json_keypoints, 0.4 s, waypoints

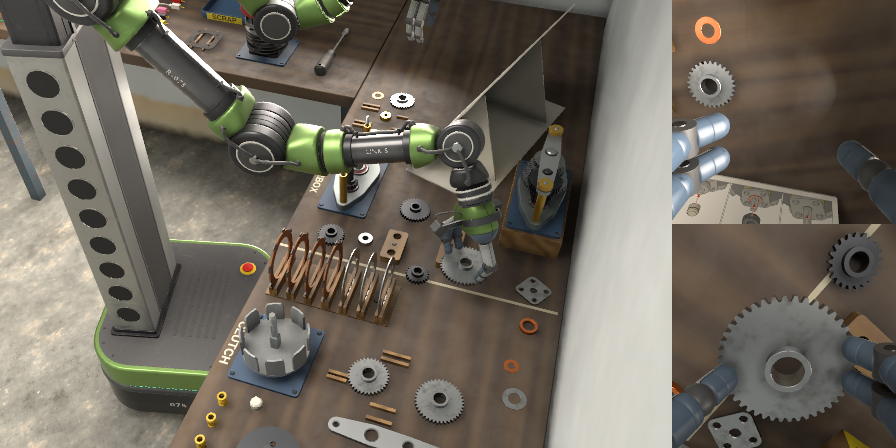R 705 -347 901, 0 1 -100, -52 85 1, 64, tips 0 -38 144, 12 44 147, -12 44 147. L 619 316 978, 0 0 -100, 42 91 0, 67, tips 0 43 145, 12 -42 147, -12 -42 147. Base. Camera 548 -1189 1863, -7 69 -72, 100 9 -1
{"right": {"points": [705.1, -348.0, 1021.0, 726.6, -382.7, 900.6, 682.5, -311.0, 901.4], "thumb": [0.0, -37.6, 144.2], "index": [11.5, 43.7, 146.8], "middle": [-11.5, 43.6, 146.6]}, "left": {"points": [618.5, 315.9, 1098.0, 637.0, 355.2, 977.9, 600.5, 276.1, 978.1], "thumb": [0.0, 42.6, 145.3], "index": [11.5, -41.7, 146.5], "middle": [-11.5, -41.7, 146.5]}, "base": [0.0, 0.0, 0.000]}

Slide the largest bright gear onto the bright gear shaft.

{"right": {"points": [607.3, -209.8, 1077.8, 629.6, -233.2, 957.2, 582.0, -183.0, 958.5], "thumb": [0.0, -4.1, 133.7], "index": [11.5, 13.2, 140.7], "middle": [-11.5, 12.6, 140.6]}, "left": {"points": [618.5, 316.4, 1097.9, 637.1, 355.6, 977.8, 600.5, 276.3, 978.0], "thumb": [0.0, 43.2, 145.3], "index": [11.5, -41.6, 146.5], "middle": [-11.5, -41.6, 146.5]}, "base": [0.1, 0.0, 0.000]}
